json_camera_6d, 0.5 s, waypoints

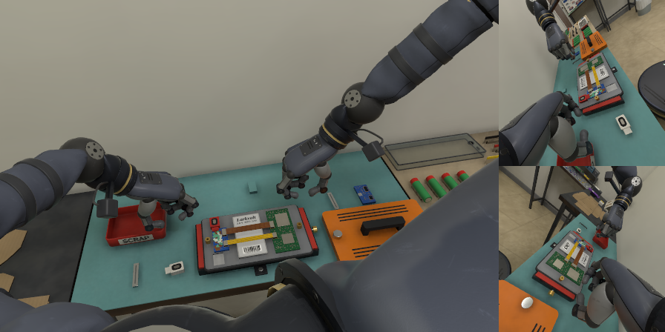R 110 63 747, 6 76 65, -99 15 -8, 9, tips 17 30 106, 18 65 108, 6 44 74, -10 40 66, -21 39 60. L -153 114 728, 7 76 65, -91 31 -27, 16, tips 17 -25 107, 17 -68 108, 6 -44 74, -10 -40 66, -22 -39 60. Base. Camera 608, -6 -76 -65
{"right": {"position": [0.110, 0.063, 0.747], "rotation": [0.155, 0.635, -0.757, -0.986, 0.149, -0.077], "gripper": 0.009, "thumb": [0.017, 0.030, 0.106], "index": [0.018, 0.065, 0.108], "middle": [0.006, 0.044, 0.074], "ring": [-0.010, 0.040, 0.066], "little": [-0.021, 0.039, 0.060]}, "left": {"position": [-0.153, 0.114, 0.728], "rotation": [0.404, 0.577, -0.710, -0.913, 0.309, -0.268], "gripper": 0.016, "thumb": [0.017, -0.025, 0.107], "index": [0.017, -0.068, 0.108], "middle": [0.006, -0.044, 0.074], "ring": [-0.010, -0.040, 0.066], "little": [-0.022, -0.039, 0.060]}, "base": [0.000, 0.000, 0.000]}

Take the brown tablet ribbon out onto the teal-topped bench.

{"right": {"position": [0.109, 0.063, 0.747], "rotation": [0.155, 0.635, -0.757, -0.986, 0.149, -0.077], "gripper": 0.009, "thumb": [0.017, 0.029, 0.106], "index": [0.017, 0.065, 0.108], "middle": [0.006, 0.044, 0.074], "ring": [-0.010, 0.040, 0.066], "little": [-0.021, 0.039, 0.059]}, "left": {"position": [-0.152, 0.109, 0.734], "rotation": [0.159, 0.635, -0.756, -0.985, 0.154, -0.078], "gripper": 0.015, "thumb": [0.017, -0.025, 0.107], "index": [0.017, -0.068, 0.108], "middle": [0.006, -0.044, 0.074], "ring": [-0.010, -0.040, 0.066], "little": [-0.021, -0.039, 0.060]}, "base": [0.000, 0.000, 0.000]}
